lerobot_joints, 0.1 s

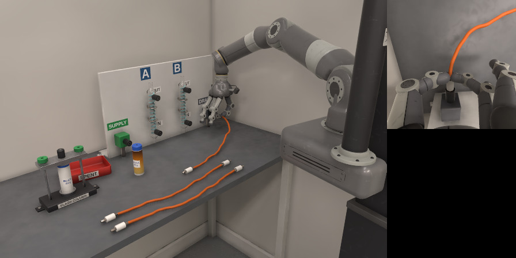R joints 18 70 26 48 -47 84 -122, 774 -78 73, -8 6 -100, -16 98 7, 0, tips 0 -15 158, 30 94 176, 0 8 161, -30 94 176. Torso joints 783. Base. Camera -454 780 581, 81 -47 -35, -50 -86 -2
{"j1.pos": 17.5, "j2.pos": 69.7, "j3.pos": 25.9, "j4.pos": 48.1, "j5.pos": -47.1, "j6.pos": 84.4, "j7.pos": -122.2, "grip.pos": 0, "thumb_x.pos": 0.0, "thumb_y.pos": -15.4, "thumb_z.pos": 157.7, "index_x.pos": 30.3, "index_y.pos": 94.2, "index_z.pos": 176.0, "middle_x.pos": 0.0, "middle_y.pos": 7.8, "middle_z.pos": 161.2, "ring_x.pos": -30.3, "ring_y.pos": 94.3, "ring_z.pos": 176.0, "t1.pos": 783.0, "forward.pos": 0.0, "left.pos": 0.0, "turn_left.pos": 0.0}

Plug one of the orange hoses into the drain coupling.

{"j1.pos": 16.9, "j2.pos": 70.4, "j3.pos": 25.5, "j4.pos": 46.3, "j5.pos": -47.4, "j6.pos": 85.6, "j7.pos": -123.2, "grip.pos": 0, "thumb_x.pos": 0.0, "thumb_y.pos": -2.9, "thumb_z.pos": 148.7, "index_x.pos": 30.3, "index_y.pos": 101.2, "index_z.pos": 172.5, "middle_x.pos": 0.0, "middle_y.pos": -14.2, "middle_z.pos": 143.2, "ring_x.pos": -30.3, "ring_y.pos": 101.3, "ring_z.pos": 172.5, "t1.pos": 782.9, "forward.pos": 0.3, "left.pos": 0.0, "turn_left.pos": 0.0}
